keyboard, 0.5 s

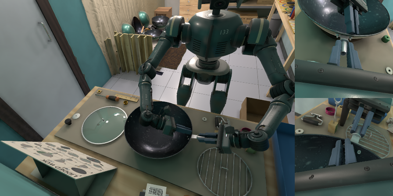R 129 649 426, 93 32 -18, -2 -45 -89, 7. L 181 643 383, -83 42 36, 40 -1 92, 14. Base. Camera 748, -7 69 72, 100 10 0

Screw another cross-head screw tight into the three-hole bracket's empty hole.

R> a1 r1 s3 i30 e16 l9 x2 L> x14
